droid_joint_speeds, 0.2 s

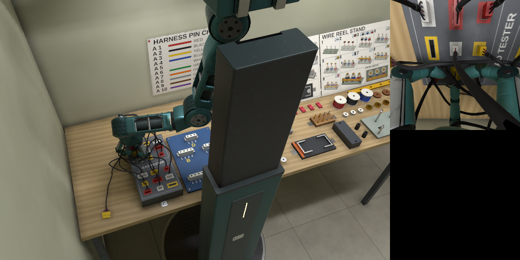R joints -73 6 78 -39 -94 -75, 239 274 832, 0 0 -100, -85 53 0, 33, tips 0 -26 136, 22 13 136, -20 11 137. Torso joints 828. Base. Camera -630 386 1924, 61 -26 -75, -38 -93 2

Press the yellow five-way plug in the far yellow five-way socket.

[0.00, 0.00, 0.00, 0.00, 0.00, 0.00, 0.81, 0.000, 0.030, -0.006, -0.018, -0.009, -0.008, 0.024, -0.013, -0.012, 0.000, 0.000, 0.000, 0.00]
